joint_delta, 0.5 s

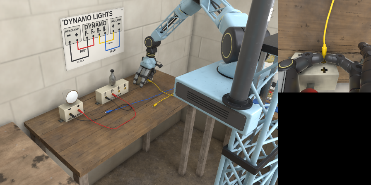R joints 37 74 31 79 -43 37 -90, 801 -204 889, 4 8 -100, -16 98 8, 3, tips 0 -16 158, 30 95 176, 0 10 161, -30 95 176. Torso joints 753. Base. Camera -369 865 1692, 66 -56 -50, -64 -77 3

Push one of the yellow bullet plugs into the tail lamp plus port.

R506497496517495471509506t500495500i500506497m500504500r500506497 B500500500
